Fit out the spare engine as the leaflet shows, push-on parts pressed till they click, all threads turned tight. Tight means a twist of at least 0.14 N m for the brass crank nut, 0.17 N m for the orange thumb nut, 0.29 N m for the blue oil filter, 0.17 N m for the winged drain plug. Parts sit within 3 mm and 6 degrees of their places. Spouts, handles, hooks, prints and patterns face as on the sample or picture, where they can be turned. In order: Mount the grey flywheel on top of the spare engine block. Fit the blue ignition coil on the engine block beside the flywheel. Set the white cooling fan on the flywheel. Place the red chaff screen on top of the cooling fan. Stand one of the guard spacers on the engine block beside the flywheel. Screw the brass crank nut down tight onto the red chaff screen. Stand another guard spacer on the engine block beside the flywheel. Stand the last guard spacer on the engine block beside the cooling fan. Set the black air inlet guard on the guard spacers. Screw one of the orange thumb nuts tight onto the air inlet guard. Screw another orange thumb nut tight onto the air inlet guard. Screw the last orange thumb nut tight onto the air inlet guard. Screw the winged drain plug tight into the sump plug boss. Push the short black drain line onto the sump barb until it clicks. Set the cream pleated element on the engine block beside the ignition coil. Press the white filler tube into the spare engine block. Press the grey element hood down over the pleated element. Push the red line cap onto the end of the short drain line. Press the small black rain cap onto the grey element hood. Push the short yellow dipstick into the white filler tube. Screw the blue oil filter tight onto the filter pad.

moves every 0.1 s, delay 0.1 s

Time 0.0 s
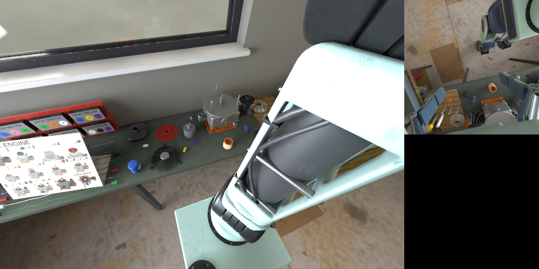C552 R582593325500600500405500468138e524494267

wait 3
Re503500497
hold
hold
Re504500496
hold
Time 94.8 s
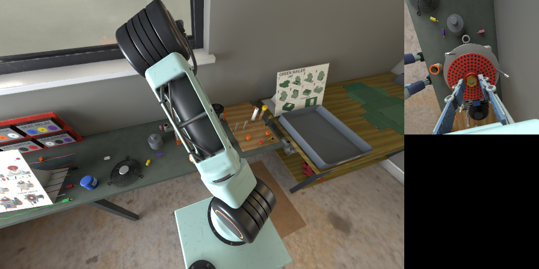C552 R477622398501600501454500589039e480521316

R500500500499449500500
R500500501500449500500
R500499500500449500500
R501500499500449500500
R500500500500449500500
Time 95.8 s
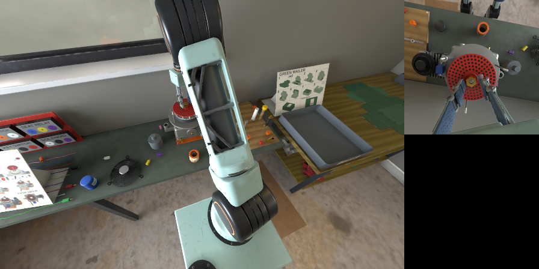C552 R477622398500600500432500426039e495517320

R499500500500450500500
R500500500500453500461
R500500500500471500500
hold
R500501500500502500500
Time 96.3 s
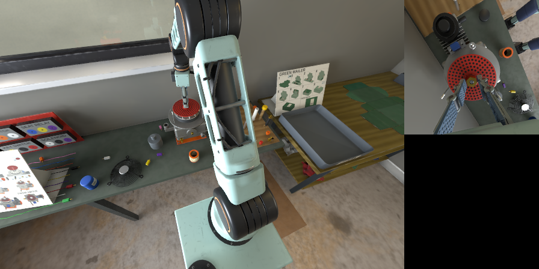C552 R477622398500600501508501400027e501516321

R500501500500509500500
R500501500500526500500
R500501500500545500500e486501497
R500501500500554500500
R500501500500555500500
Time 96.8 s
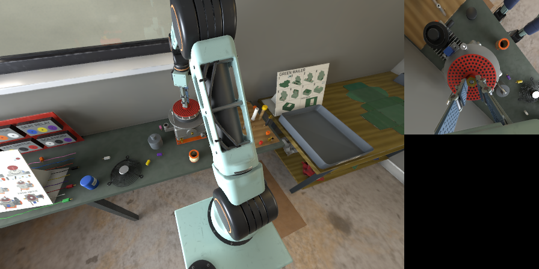C552 R477622398500600501461500408025e497516320

R500501500500555500500
R500501500500555500500
R500501500501554501500
R500501500501553500500
R500500500501539500500
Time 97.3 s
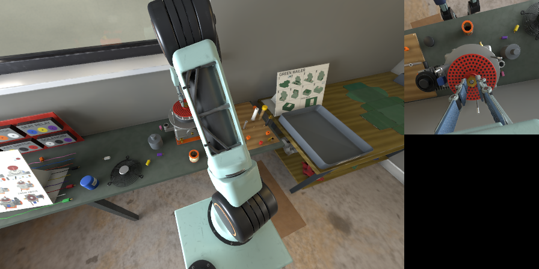C552 R477622398500600500403500476025e491517319

R500500500501525500500e491502497
R500500500501520500500
R500500500501518500500
R500500500501518500500
R500500500501521500500
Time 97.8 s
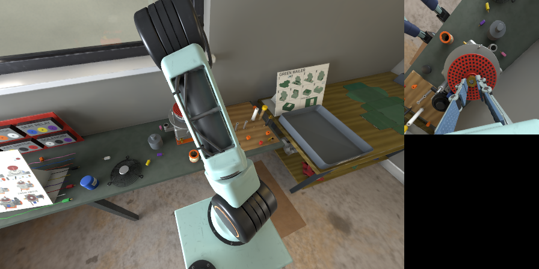C552 R477622398501600500404501529025e487519318

R500500500501534500500
R499500500501547500500
R499500500501553500500
R499500500501552500500
R499500500501539500500e486506495
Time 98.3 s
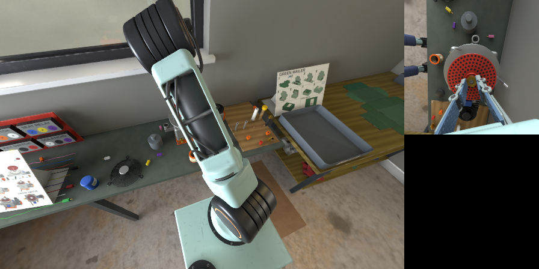C552 R477622398501600499447501585025e482521317

R499500500501525500500
R499500500501519499500
R499500500501518500500
R499500500501518500500
R499500500501520499500
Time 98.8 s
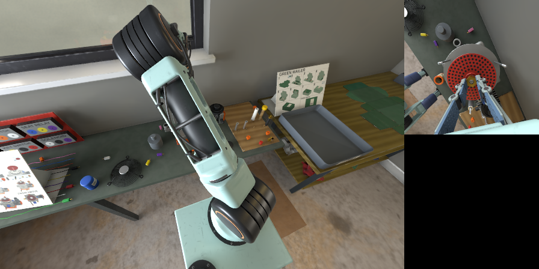C552 R477622398500600499497501600025e477524316

R499500500501533499500
R499500500501547500500
R499500500501554500500
R499500500501551499500
R499500500501533499500
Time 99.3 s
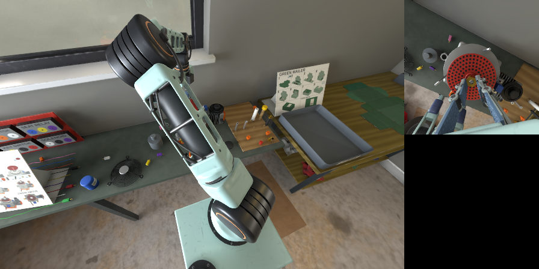C552 R477622398500600499562501579025e472527315

hold
hold
hold
R499500500501501499514
R499500500501498499500
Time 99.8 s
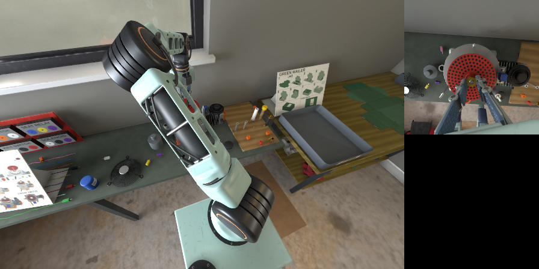C552 R477622398500600499582501557025e470528315

R500500499501480499500
R501500500500460500500e507493500
R501500500500451500500
R501500501500449499500
R500500500500449499500
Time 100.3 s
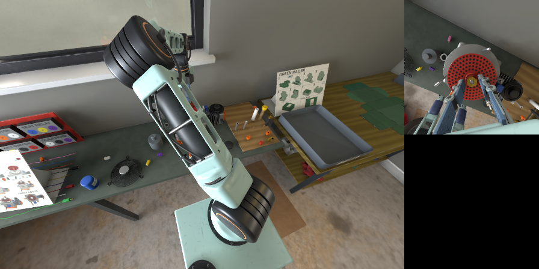C552 R477623398501600500546500589039e473526315

R500500500500450500500
R500500500499449500500
R501500500499449500500
R500500500500450500500
R500500500500450500500
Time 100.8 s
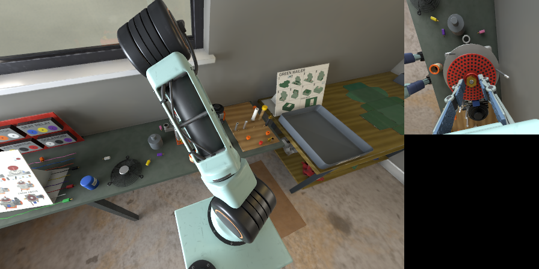C552 R477623398501600500453500588039e481521316

R500499500500450500500e511496502
R500500500499450500500
R500500500499449499500
R501500501500450500500
R500500500500450500500
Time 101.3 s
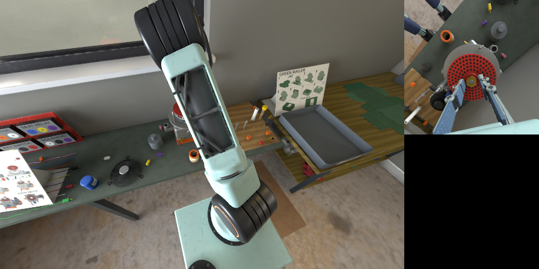C552 R477622398501600500401501513039e488519318

R500500500500449500500
R500500500500450500500
R501500500499450500500
R500500500499450500500
R500500500500449500500
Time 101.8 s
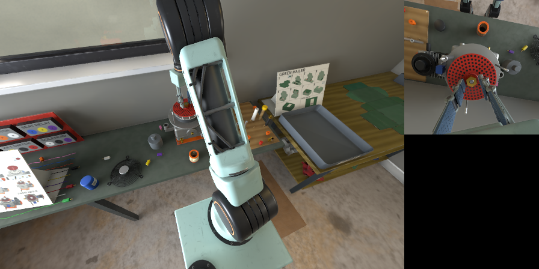C552 R477622398500600500432500427039e495517320

R500500500500449500500e509499502
R500500500500453500461
R499500500500471500500
R501500500500491500500
R500500500500502500500
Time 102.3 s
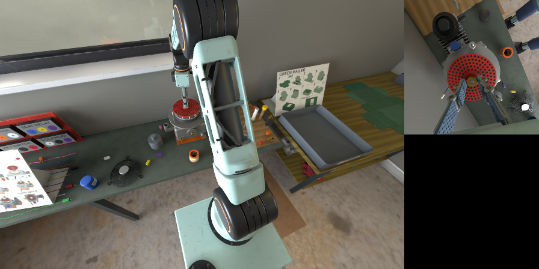C552 R477622398500600500508500400027e500516321

R500500500500508500500
R500500500500526500500
R500500500500545500500
R500500500500554500500
R500500500501554500500
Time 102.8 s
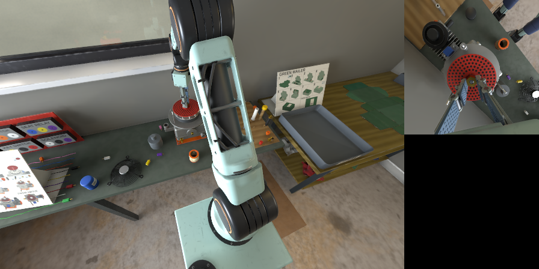C552 R477622398500600500462500408025e497517320

R500500500501555500500
R500500500501554500500
R500500500501555500500
R500500500501555500500e483504495
R500500500501556500500
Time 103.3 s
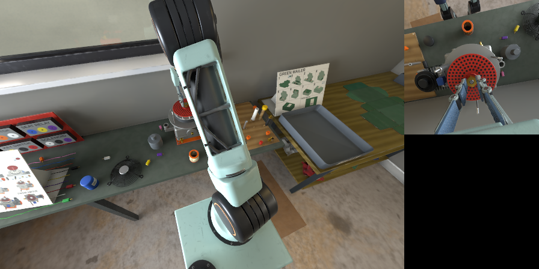C552 R477622398500600500401500485025e489518318

R500500500500500500500
hold
hold
hold
hold
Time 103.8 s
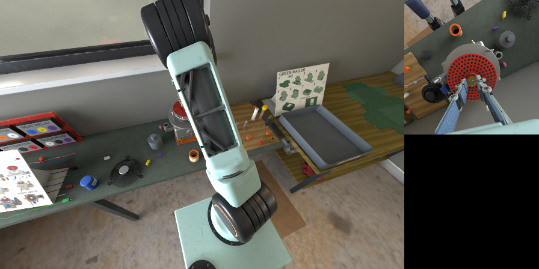C552 R477622398500600500400500496025e489518318

R500500500500501500500
R500500500500505500500
R500500500500511500500
R500500500500514500500
R500500500500513500500
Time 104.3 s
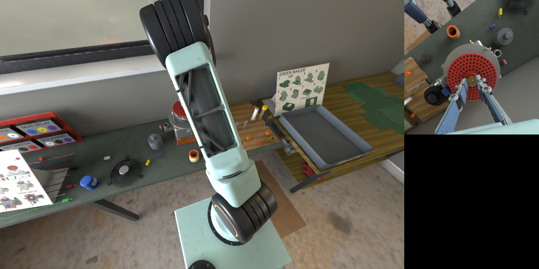C552 R477622398500600500400500508025e489518318

R500500500500508500500
hold
hold
R500500500500504500514
hold
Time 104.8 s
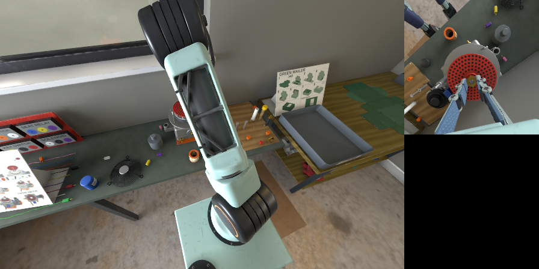C552 R477622398500600500401500512026e488518318

hold
hold
hold
hold
R500494500
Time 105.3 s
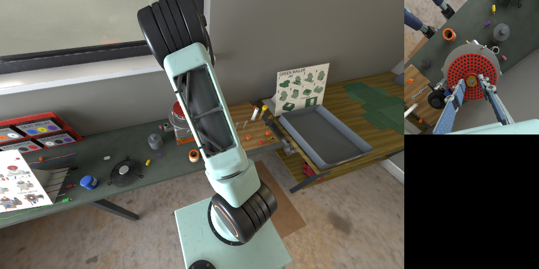C552 R477622398500600500401500515039e488519318

R500485500
R501472500501500501503
R506464500501499501500
R525476501501498500500
R544495503502497500500
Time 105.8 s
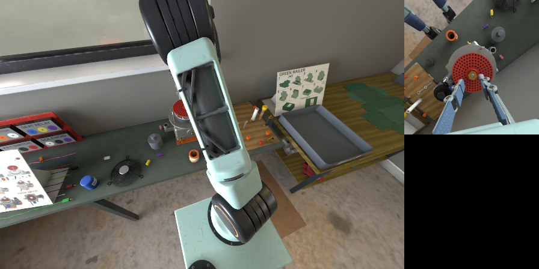C552 R479610399499600502401499514043e491515315

R554507504502497500500
R554511503502497500500
R553513504503497500500
R554513504503498500500
R555513503502498499500
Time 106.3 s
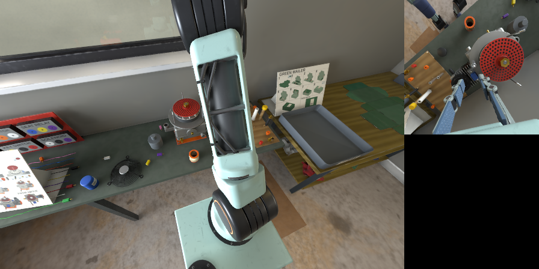C552 R508615400499600506400498509042e502511315

R555513503502497499500e516502509
R553513503502497500500
R554512504503497500500
R554512504503498499500
R553512503503498499500
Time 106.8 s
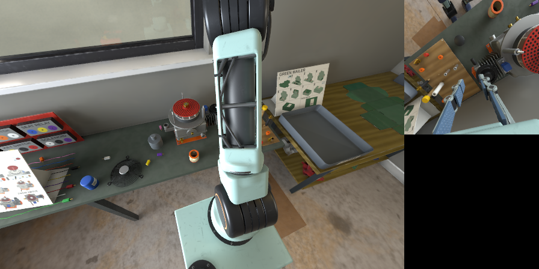C552 R538622402498599510400498504042e512513320

R554513503503497499500
R552514503502497500500
R548522503502498500500
R541532503503498499500
R524542502503498499500
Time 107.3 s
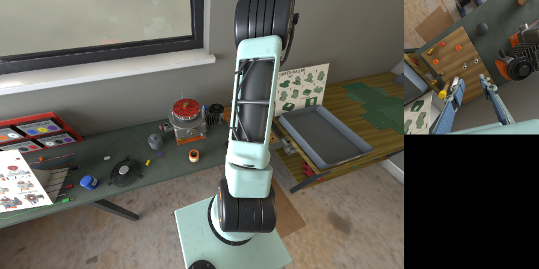C552 R565631404498599514400498499042e527518327

R509547501502498499500
R501544500e505519516
R500535500e503516512
R499524500501500500500e503510508
R499514500
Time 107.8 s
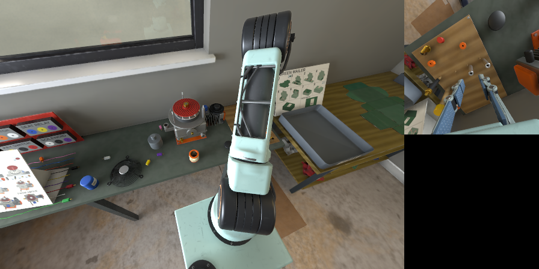C552 R570653404499599516400499496042e533527335

R500506500
hold
hold
hold
R500504500
R499508500
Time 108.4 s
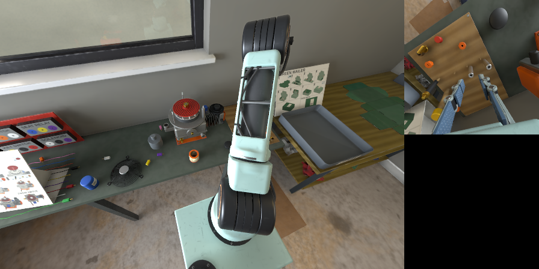C552 R570655404498599517400499497042e534529337

R499514500500499500500
R500519500
R500520501
R500518501
R500513500
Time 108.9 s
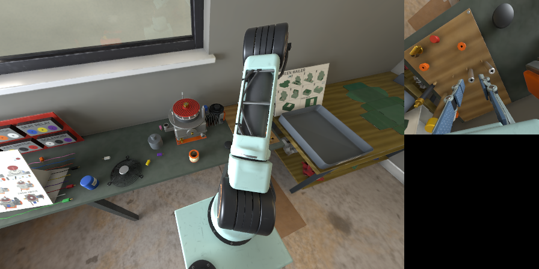C552 R569663404498599517400499496042e536534339

R500508500
R500504500
R500501500
hold
hold
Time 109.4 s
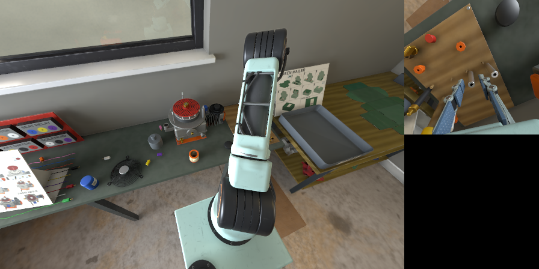C552 R569668404498599517400499496043e537536341

R500500500500500499460
R500500500500500499460
R500500500500500500460
R500500500500500500466
hold
